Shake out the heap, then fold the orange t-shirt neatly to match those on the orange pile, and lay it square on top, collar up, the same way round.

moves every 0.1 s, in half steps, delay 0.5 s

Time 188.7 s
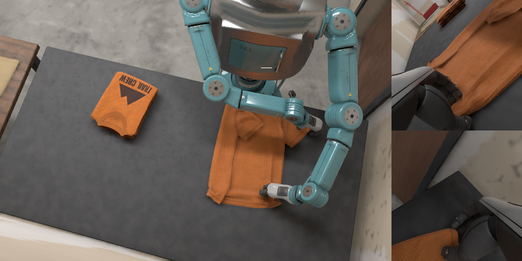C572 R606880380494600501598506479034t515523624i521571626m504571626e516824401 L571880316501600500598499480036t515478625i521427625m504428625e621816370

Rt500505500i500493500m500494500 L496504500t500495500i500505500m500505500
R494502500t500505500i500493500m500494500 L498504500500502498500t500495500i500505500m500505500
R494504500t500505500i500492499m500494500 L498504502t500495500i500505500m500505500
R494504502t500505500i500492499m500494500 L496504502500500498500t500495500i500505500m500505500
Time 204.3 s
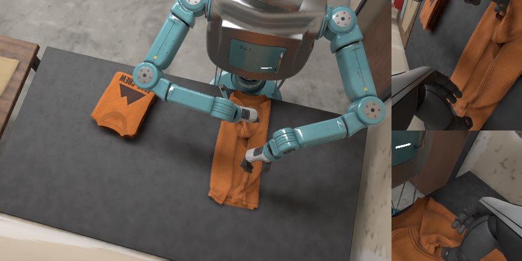C572 R543859386489597520599514490039t515520624i521574626m504574625e459813405 L554854334517591461594474480038t515480624i521427625m504427626e635803369

R498538502500500502500
R494536502
R486526507
R473516510
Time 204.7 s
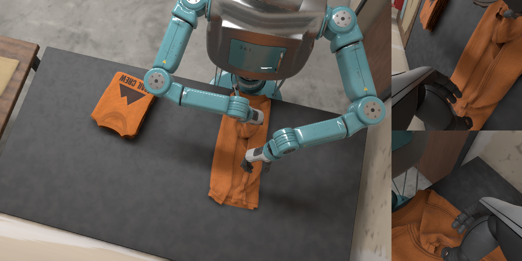C572 R545863386471594518594531489039t515520624i521574626m504574625e468811399 L554854334517591461594474480038t515480624i521427625m504427626e634803369

R461508512
R453504515
R453502517
R455502517 L500500500500498502500
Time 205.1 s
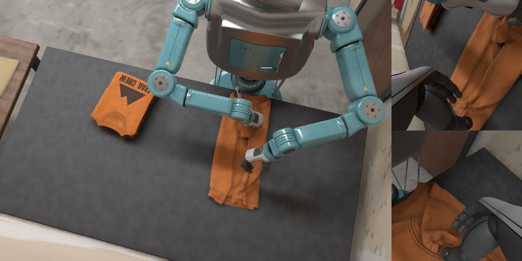C572 R545871386468593518593534489039t515520624i521574626m504574625e470813399 L554854334517591461594474480038t515480624i521427625m504427626e634803369

R455502519 L502500496502494502500
R455502519 L507500490504490502500
R461492514 L511500487506484502500
R474478504 L513502483510478505500
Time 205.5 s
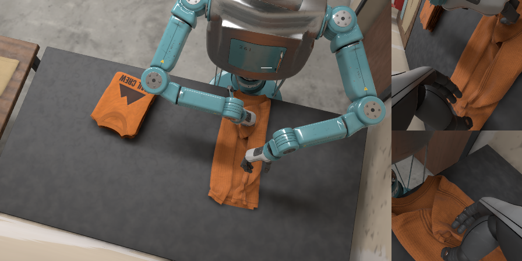C572 R538873388468593518593534489039t515520624i521574626m504574625e463814403 L554854334517591461594474480038t515480624i521427625m504427626e635803369

R484466493500504500500 L513502479510474507500
R489464485498510498500e486474501 L511502479510474507500
R491470475498520496500 L511504481510474505500
R492476465496528496500 L509506483510476505500
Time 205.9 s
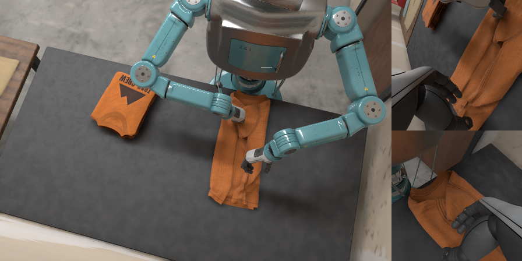C572 R527873393468593518593534489039t515520624i521574626m504574625e452813410 L554854333518592464596476485038t515480624i521427625m504427626e635803369

R491480455496534496500 L509506481508476506500
R489482445496536494500 L507504480508474506500
R490484435496536494500 L507504480510474505500
R488486431494534494500 L503506482510476505500
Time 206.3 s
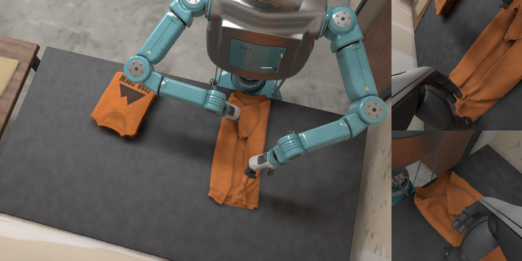C572 R524868392470593518593533485039t515520624i521574626m504574625e449810411 L557854329519594473598480499038t515480624i521427625m504427626e636804369

R488486427494534496500 L503508480510476507500
R488488425494536496500 L503508480508474506500
R489490423494536494500 L503506482508474506500
R488492425494534494500 L501506482510474505500
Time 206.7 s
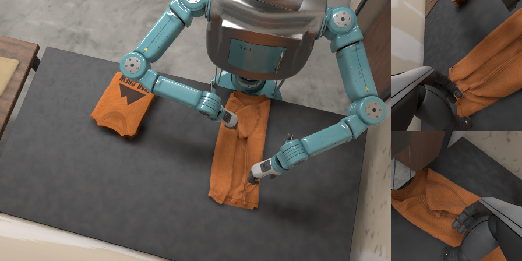C572 R522863381479595523587528460039t515520624i521574626m504574625e447807412 L559856325519597484597484519038t515480624i521427625m504427626e636805370

R490494429496534494500e513494487 L499508482508476504500
R490496433494534494500 L497510482506476506500
R492498439494532496500 L497510482504476506500
R493500447496528498500 L497508484502476506500
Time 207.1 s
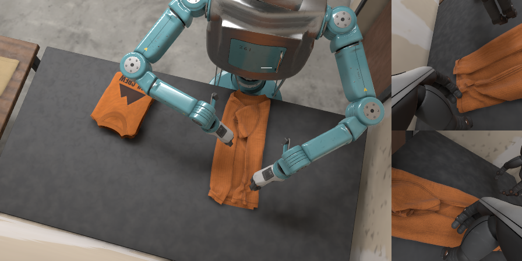C572 R520860365489597524575524438039t515520624i521574626m504574625e448807411 L560857322517598495592486535038t515480624i521427625m504427626e634806370

R493502449496526500500 L495510484502476506500
R493504449494524500500 L493512484502476506500e492502500
R495508450494522498500 L493514484502476506500e492502500
R493512451494522498500 L493514484502476506500
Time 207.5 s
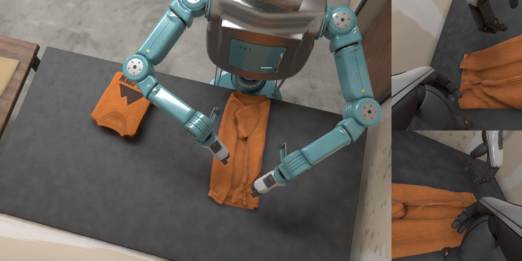C572 R518859352499597522560519422039t515520624i521574626m504574625e451806409 L559859319514599503586487549038t515480624i521427625m504427626e633807369

R495514454496524500500 L493516484502476506500
R495514456496524500500 L491514485502476506500
R495518456496522500500 L489516485502476506500
R495520456494522500500 L487516483502476506500
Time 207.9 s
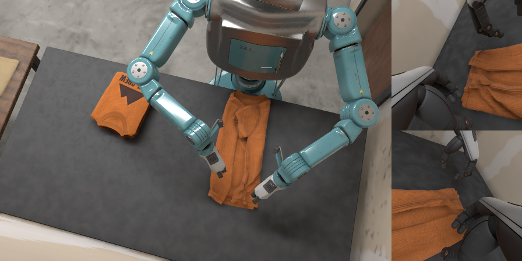C572 R516859339505598519542515410039t515520624i521574626m504574625e456807405 L558861315508599507575490565038t515480624i521427625m504427626e631808369

R497522458494524500500 L485518483502478506500
R496524460496524500500 L487518485502478506500
R496526460496522500500 L485520485502476506500
R498526462496522500500 L485518485502476506500
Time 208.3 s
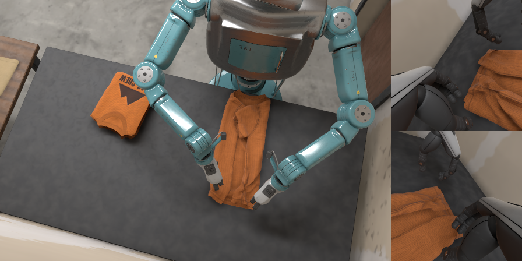C572 R515862330508598516528513405039t515520624i521574626m504574625e460808403 L556864312503600509564491576038t515480624i521427625m504427626e629810369

R498524470496518500500 L485516489502480504500
R499518478496512500500 L490512491500486504500
R499508490498506500500 L494506496
L498502498500498500500
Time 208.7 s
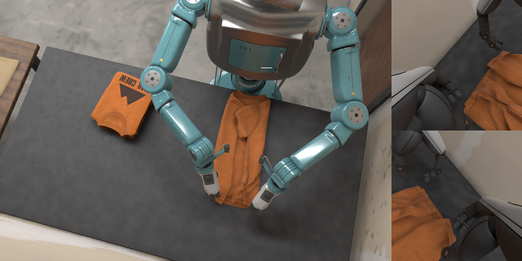C572 R514866321511599511511510401039t515520624i521574626m504574625e466810400 L553868309496599511550492586038t515480624i521427625m504427626e624812370

L500500500
hold
R500502498 L502502500
R500514496 L500514498
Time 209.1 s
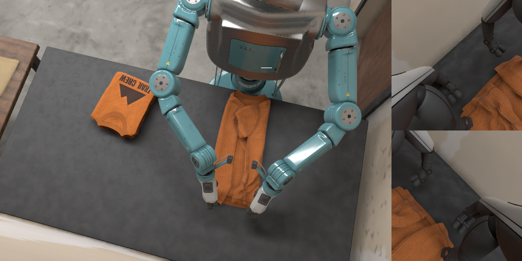C572 R514871314512599507498508400039t515520624i521574626m504574625e473812398 L550871306491599511537493592038t515480624i521427625m504427626e619814370

R500526496498502500500e508506498 L500526498
R498532496 L498532498
R498530496 L498530496498502500500
R500526498 L498526498
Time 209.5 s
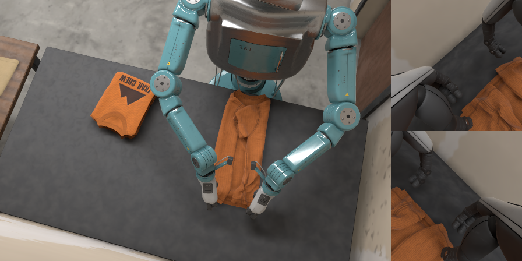C572 R514872314513599507497507400039t515520624i521574626m504574625e473812398 L550872306491599511537493593038t515480624i521427625m504427626e619815370

R500520498 L500518498
L500510500
L500504500
Lm500499500
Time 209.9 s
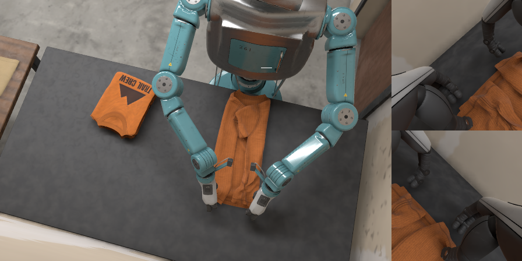C572 R514876313513599506496507400039t515520624i521574626m504574625e475814398 L550876305491599511537493593038t515480624i521427625m504427626e617816370

Rm500501501
R500504502t500503500i500497500m500499501 Lt500496500i500502500m500502500
Rt500505500i500494500m500496501 L502502502t500494500i500504500m500504500
R500504504 L502502504i500504500
